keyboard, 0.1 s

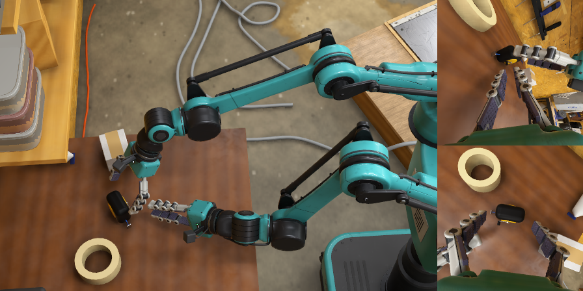R -292 1646 874, -43 87 -25, -50 0 87, 100. L -206 1666 837, -88 32 36, -20 -92 33, 18. Camera 1728, -3 85 52, 100 3 0

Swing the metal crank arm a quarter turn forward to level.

R> d7 r14 w4 L> d11 r11 s4
